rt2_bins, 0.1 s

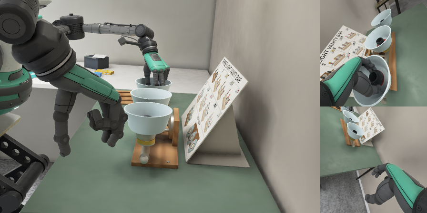R 424 -441 232, 1 -1 -100, 74 67 0, 62, tips 14 8 124, 23 85 125, 6 85 126, -10 40 66, -22 39 60. L 504 279 129, 0 1 -100, -54 84 0, 44, tips 15 -17 124, 24 -75 126, 7 -76 125, -10 -42 56, -22 -42 51. Base. Camera 534 -945 457, 0 95 -30, 100 2 6

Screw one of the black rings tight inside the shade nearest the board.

0 128 128 128 128 128 128 91 128 128 128 128 128 128 128 128 128 128 128 128 128 128 128 128 128 128 128 128 99 178 128 128 128 128 128 128 128 128 128 128 128 128 128 128 128 128 128 128
